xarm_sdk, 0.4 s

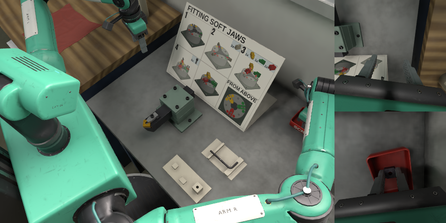R 764 -190 21, 6 1 -100, 98 18 6, 25. L 411 329 214, 0 0 -100, 1 100 0, 60. Base. Camera 198 -425 944, 17 51 -84, 85 -50 -13
right.set_servo_cartesian([764.0, -190.4, 21.0, 176.3, -0.2, 100.5])
right.set_gripper_position(191)
left.set_servo_cartesian([411.0, 328.9, 214.5, -179.8, -0.3, 179.7])
left.set_gripper_position(464)
base.move(0.0, 0.0, 0.0)

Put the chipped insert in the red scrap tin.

right.set_servo_cartesian([763.7, -190.5, 20.1, 176.3, -0.2, 100.5])
right.set_gripper_position(306)
left.set_servo_cartesian([411.1, 328.7, 214.5, -179.8, -0.3, 179.7])
base.move(0.2, 0.0, 0.0)
